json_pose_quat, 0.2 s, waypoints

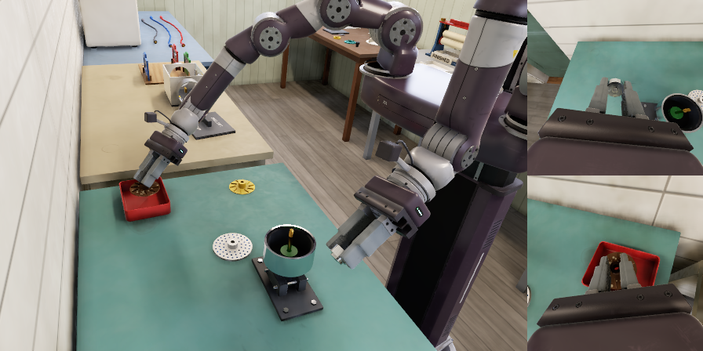R 649 -376 76, 74 25 -63, 32 -95 0, 21. L 519 190 235, 82 0 -58, -17 -95 -25, 27. Base. Camera 863 479 620, -48 -71 -52, -85 53 6
{"right": {"position": [0.649, -0.376, 0.076], "rotation": [0.069, -0.890, -0.149, -0.425], "gripper": 0.021}, "left": {"position": [0.519, 0.190, 0.235], "rotation": [0.071, -0.878, 0.135, -0.454], "gripper": 0.027}, "base": [0.000, 0.000, 0.000]}

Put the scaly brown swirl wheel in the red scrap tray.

{"right": {"position": [0.656, -0.376, 0.048], "rotation": [0.067, -0.890, -0.148, -0.426], "gripper": 0.000}, "left": {"position": [0.520, 0.190, 0.235], "rotation": [0.070, -0.878, 0.135, -0.454], "gripper": 0.001}}
